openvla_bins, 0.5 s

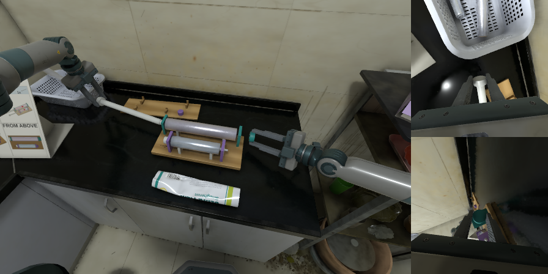R 189 2 712, -74 -30 61, -11 94 33, 39. L -491 -170 857, 6 52 85, 40 -79 46, 38. Base. Head 6 49. Camera 1364, 0 -66 -75

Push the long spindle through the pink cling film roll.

128 128 128 128 128 128 1 134 129 127 128 128 128 0 128 128 128 128 128
